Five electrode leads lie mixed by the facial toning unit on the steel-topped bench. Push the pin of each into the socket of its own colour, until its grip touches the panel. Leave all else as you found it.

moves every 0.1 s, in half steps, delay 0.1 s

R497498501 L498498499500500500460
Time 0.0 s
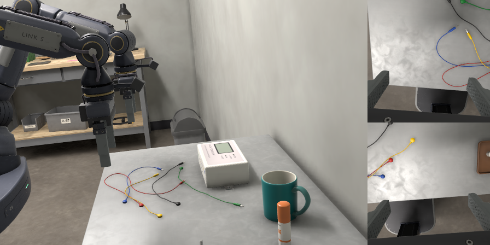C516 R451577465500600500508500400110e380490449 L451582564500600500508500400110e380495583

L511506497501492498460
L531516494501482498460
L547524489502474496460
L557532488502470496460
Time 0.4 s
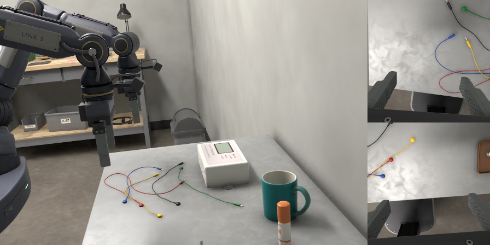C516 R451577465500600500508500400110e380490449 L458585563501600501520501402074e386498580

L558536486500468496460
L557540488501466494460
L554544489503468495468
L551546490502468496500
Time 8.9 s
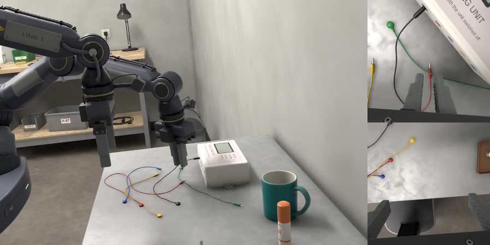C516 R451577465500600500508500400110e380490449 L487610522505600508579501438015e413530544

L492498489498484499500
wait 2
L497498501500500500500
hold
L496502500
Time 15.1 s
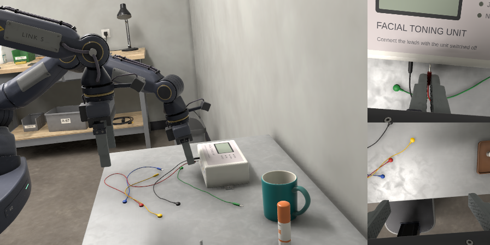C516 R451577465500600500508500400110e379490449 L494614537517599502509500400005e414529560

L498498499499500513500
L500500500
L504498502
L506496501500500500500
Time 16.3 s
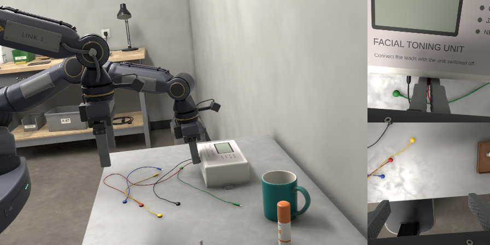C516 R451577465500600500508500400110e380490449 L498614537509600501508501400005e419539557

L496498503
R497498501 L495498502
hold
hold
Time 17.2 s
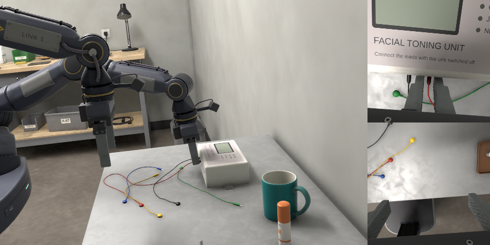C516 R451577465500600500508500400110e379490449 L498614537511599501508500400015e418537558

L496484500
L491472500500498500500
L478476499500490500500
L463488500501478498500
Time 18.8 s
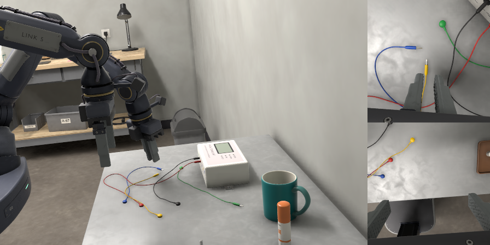C516 R451577465500600500508500400110e380490449 L466609538512598512570500429015e398507554

L497498501500500500500
hold
L499502502
L501524503
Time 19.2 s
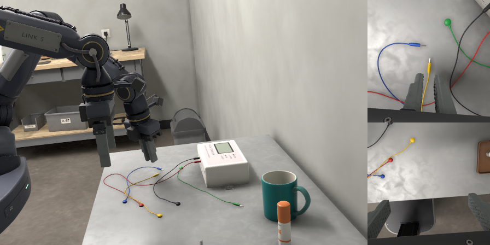C516 R451577465500600500508500400110e380490449 L465610538512598512571500429015e398507554

L504548505
L503554504
L499544502
L497530501
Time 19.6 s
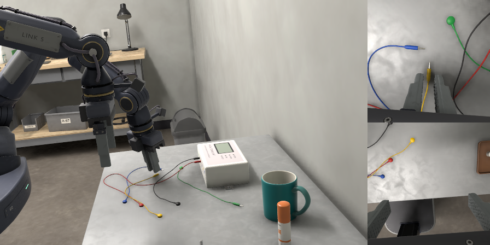C516 R451577465500600500508500400110e380490449 L466620539512598512571500429015e402512552

L497518501
hold
hold
L497500501500500500485
hold
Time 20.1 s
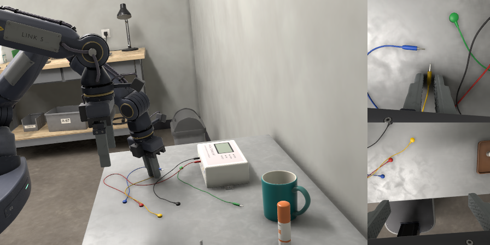C516 R451577465500600500508500400110e380490449 L466622539512598512571500429014e403513552

hold
hold
hold
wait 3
L500480500500504500500
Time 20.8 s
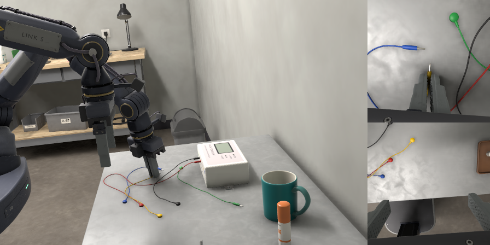C516 R451577465500600500508500400110e380490449 L466622539512598512571500429005e403513552

L506460497500512500500
L520440488501524498500
L533438482500534500500
L551456469500538500500
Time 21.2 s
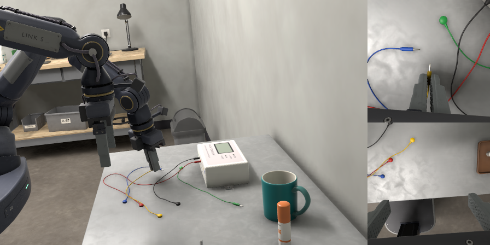C516 R451577465500600500508500400110e379490449 L469613537514598511561500421005e401510554

L566482463500538500500
L573496458501538498500
L573500458499538497500
L566506463499538497500
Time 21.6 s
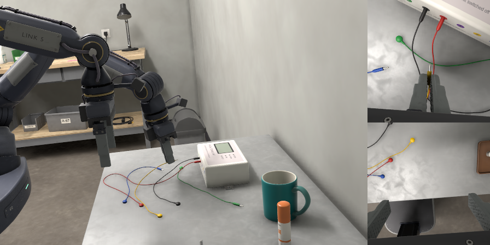C516 R451577465500600500508500400110e379490449 L484609528516598507535501406005e409521552

L555510471499536497500
L539516483501530498500
L522520494500522500500
L508512498
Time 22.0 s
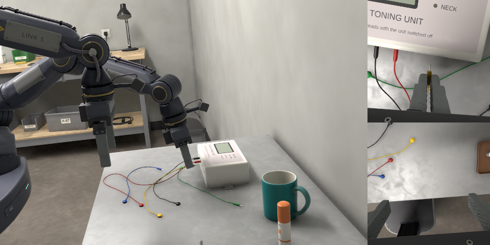C516 R451577465500600500508500400110e379490449 L495612523518598503511501401005e415532550

L502502501499502497500
L497498501
L497498501500500500500
hold
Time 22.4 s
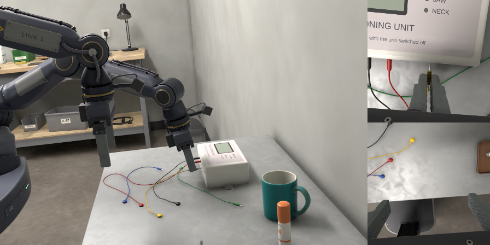C516 R451577465500600500508500400110e379490449 L496614523519598502509500400005e415533550

hold
L501500503
L504500502499500497500
L506500501
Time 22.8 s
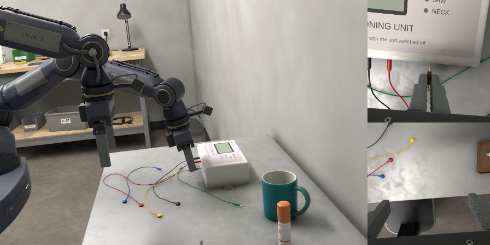C516 R451577465500600500508500400110e379490449 L496614523519598502509500400005e415533550

L508498502
L510498503
L514498503
L516498504
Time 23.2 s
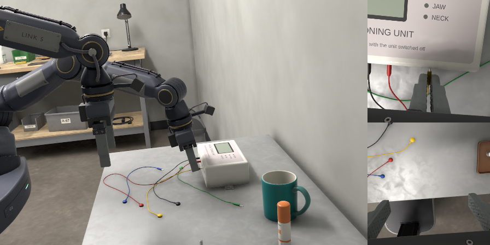C516 R451577465500600500508500400110e379490449 L498614523519598502508500400005e417536550

L517498502
hold
hold
L502498501
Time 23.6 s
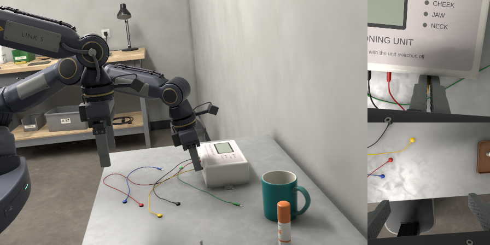C516 R451577465500600500508500400110e380490449 L499614523518598502509500400005e417539549

L497500501
hold
hold
L497498501500500500510
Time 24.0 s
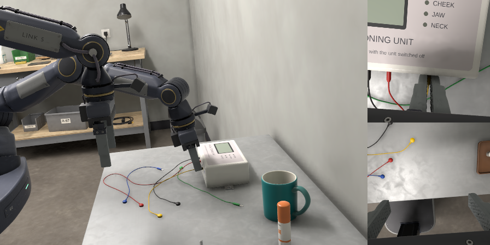C516 R451577465500600500508500400110e380490449 L499614523519598502509500400004e417537549

hold
hold
hold
L497496501
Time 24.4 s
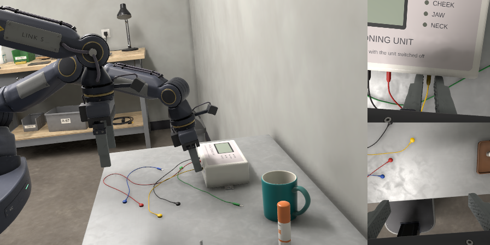C516 R451577465500600500508500400110e379490449 L499614523519598502509500400014e417537549

L495484502
L489472503500502500500
L479476513500512500500
L469490527500524500500
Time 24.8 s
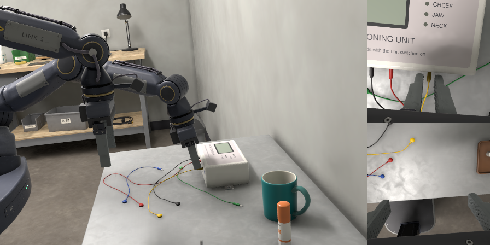C516 R451577465500600500508500400110e379490449 L498610523519598501507500400014e415532552

L461496538500530500500
L456496542500534500500
L454496543501534503500
L454498543501534503500
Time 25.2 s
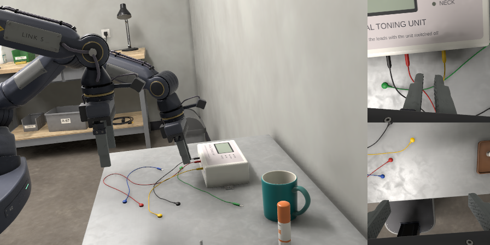C516 R451577465500600500508500400110e379490449 L490610531519598497483500401014e411522563

L454498543500534500500e480472562
L453498545500536500500
L454498543499536502500
L454498541499534502500
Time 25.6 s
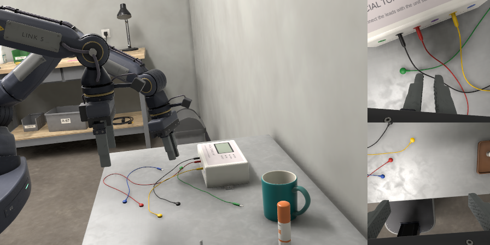C516 R451577465500600500508500400110e380490449 L480609541517598493458501409014e405516576

L453498545502534501500
L454498541502534501500
L461500538499532502500
L470500529499526502500
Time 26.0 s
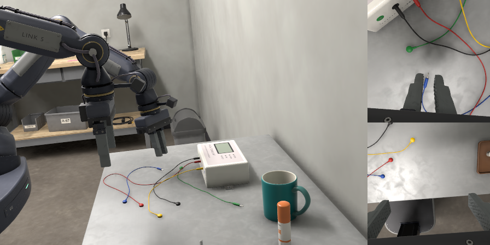C516 R451577465500600500508500400110e380490449 L470609550514598489436500423014e400512586

L482498515500516500500
hold
hold
L498500499
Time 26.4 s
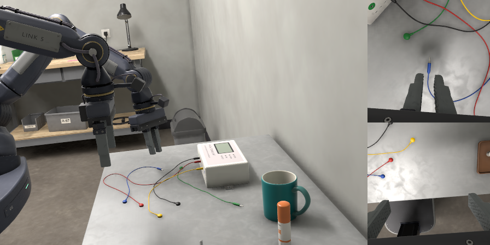C516 R451577465500600500508500400110e380490449 L468609553513598487429500430014e398512588

hold
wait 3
L498500499
hold
L498498499
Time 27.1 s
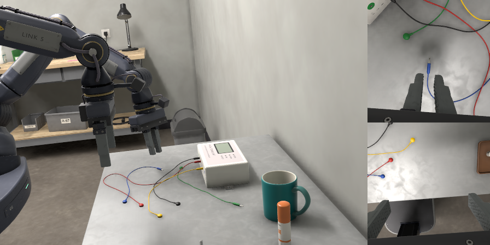C516 R451577465500600500508500400110e380490449 L468610553513598487429500430014e399512588

hold
L498512499
L501538498
L501552498
L501550498
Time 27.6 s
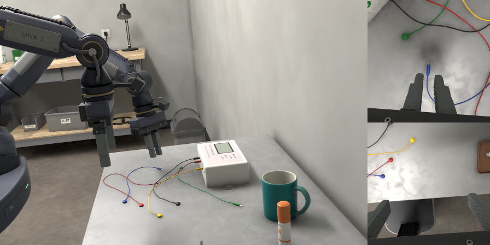C516 R451577465500600500508500400110e380490449 L468615552512598487429500430014e402515588

L498538499
L498524499500500500500
L497512501
hold
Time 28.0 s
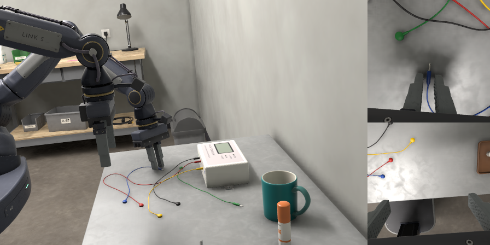C516 R451577465500600500508500400110e380490449 L468622552512598487429500430014e404518587

hold
L497502501502500501485
hold
L497502501500500500500
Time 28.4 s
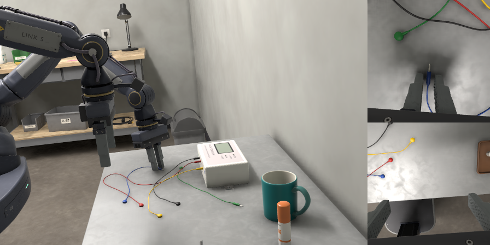C516 R451577465500600500508500400110e380490449 L468622552512599488429500430014e404518587

hold
hold
hold
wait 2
L501484498500494500500
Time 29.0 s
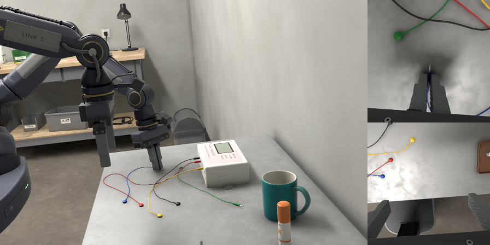C516 R451577465500600500508500400110e380490449 L468622552512598488429500430004e404518587

L505464496497488501500
L511446483496480500500
L518440471495470502500
L529452456494466503500
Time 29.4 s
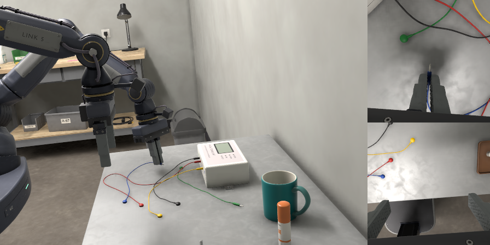C516 R451577465500600500508500400110e380490449 L470615550513598487437498422004e402514584

L537472445494466503500
L541488438493468501500
L545494436493466501500
L543498439493466501500
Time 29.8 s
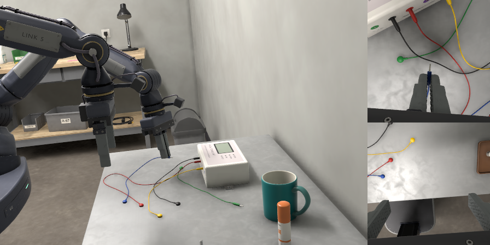C516 R451577465500600500508500400110e380490449 L478609537515598486459493409004e407517574

L545498436493466501500
L544500437493468501500
L543502439493468501500
L542508445493466501500
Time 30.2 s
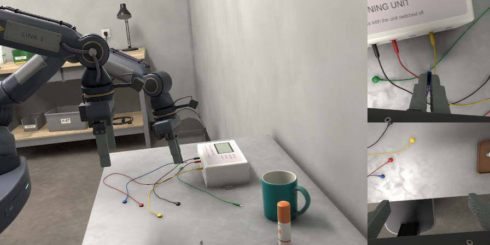C516 R451577465500600500508500400110e379490449 L488609523517597484484487402004e412525562

L538514457495468502500
L526518473495474502500
L516518493496482500500
L506510501498490499500
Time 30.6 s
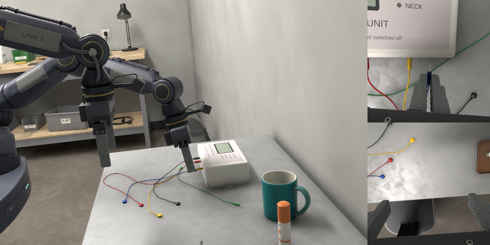C516 R451577465500600500508500400110e379490449 L496613516519597485505483402004e416532554

L500504500
hold
hold
hold
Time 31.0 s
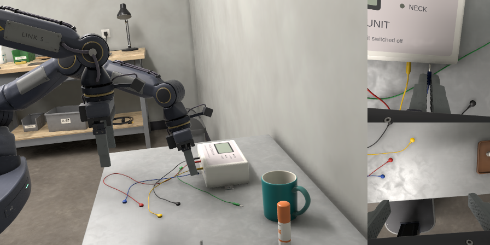C516 R451577465500600500508500400110e379490449 L496614515520597485508483402004e416533554

hold
L498498504
L498496504
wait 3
L502500501498500499500
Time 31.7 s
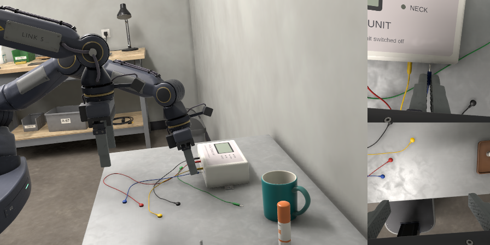C516 R451577465500600500508500400110e379490449 L496614516520597485508483402004e416533554

L504500500499500497500
L506500501
L508498502
L510498503
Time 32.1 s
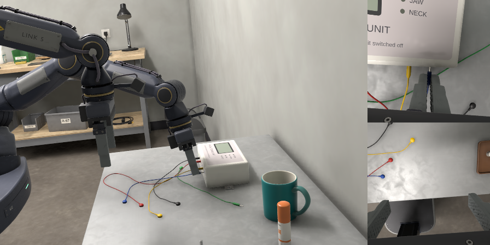C516 R451577465500600500508500400110e379490449 L498614516520597485508483402004e416534554

L514498503
L517498502
L517498502
hold
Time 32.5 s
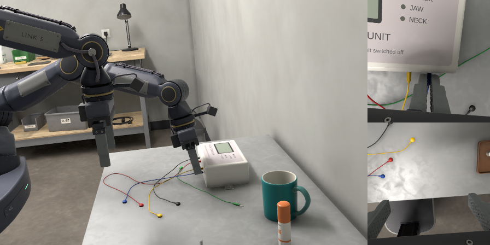C516 R451577465500600500508500400110e380490449 L500614516519597485508483402004e418538553

hold
L504500502
L499500502
hold
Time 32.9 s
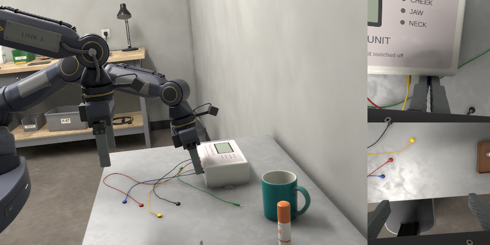C516 R451577465500600500508500400110e380490449 L500614516520597485508483402004e418537553

hold
hold
L497498501500498500510
hold
hold
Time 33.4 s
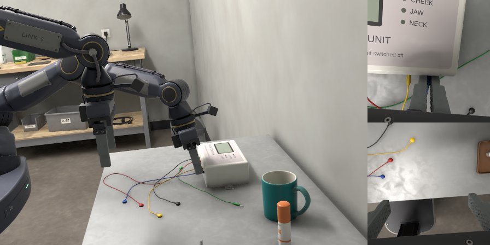C516 R451577465500600500508500400110e380490449 L500614516520597485509483402004e417537553

hold
hold
hold
L496492503
L494478503
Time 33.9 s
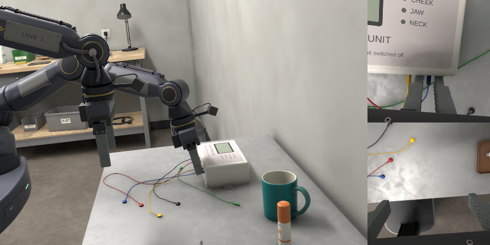C516 R451577465500600500508500400110e379490449 L500613516520597485509483402014e417536553

L483460506
L469444510503502499500
L458440527504502500500
L449448554504500500500
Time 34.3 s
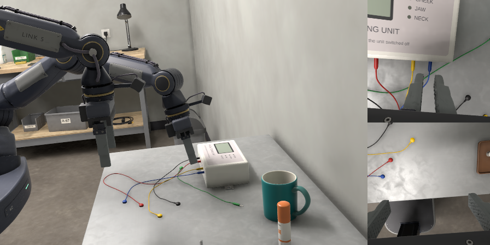C516 R451577465500600500508500400110e379490449 L494603519520597486508484402014e412525557

R517504507498506495460 L449460579504500500540
R548512517497516489460 L452472590505500503540
R576522524494524485460 L456482597505500503540
R590528527495528481460 L457488595505500503540e464466560
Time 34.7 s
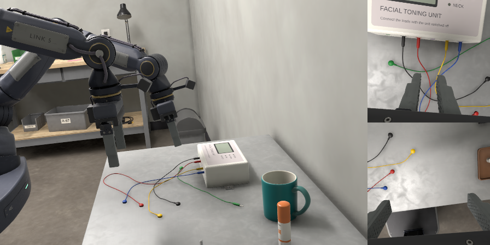C516 R461580468506600497497498400093e386492453 L484597538520597490508488401036e403512569

R595532530494530478460 L459488596506500501540
R598536529492530477460 L457486595506500501540
R596538528492530477460 L457488595505500503540
R596542528494530478460 L458488598505500503540
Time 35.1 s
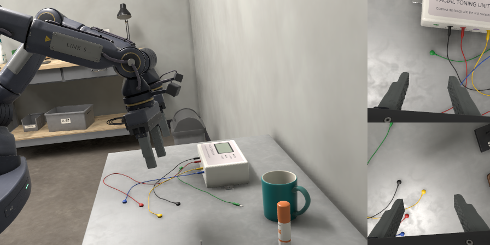C516 R482588474520597489474494404058e399500465 L475594558519598494508492401054e394505581

R596546528494530478460 L458488598506500501540
R596548525494530478471 L459488594506500501540
R594550524493532476500 L459488596506500501540
R594554524493532476500 L458488598505500503534
